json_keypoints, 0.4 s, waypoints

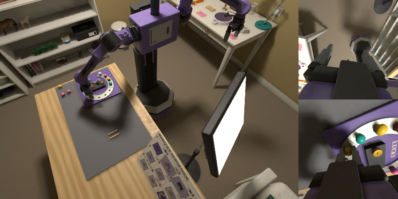R 160 -638 53, 0 0 -100, -97 23 0, 24. L 438 391 306, 0 0 -100, 0 -100 0, 94. Base. Camera 1023 -631 1060, -49 28 -83, 53 85 -3
{"right": {"points": [159.8, -638.1, 173.4, 181.2, -643.2, 53.3, 138.2, -633.1, 53.4]}, "left": {"points": [438.5, 390.6, 426.4, 438.5, 333.6, 306.4, 438.5, 447.6, 306.3]}, "base": [0.0, 0.0, 0.000]}

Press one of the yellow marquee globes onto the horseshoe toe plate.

{"right": {"points": [159.3, -639.1, 161.4, 170.1, -640.7, 41.4, 149.3, -636.2, 41.3]}, "left": {"points": [438.6, 390.4, 426.0, 438.6, 333.4, 306.1, 438.6, 447.4, 306.0]}, "base": [-0.2, 0.0, 0.001]}
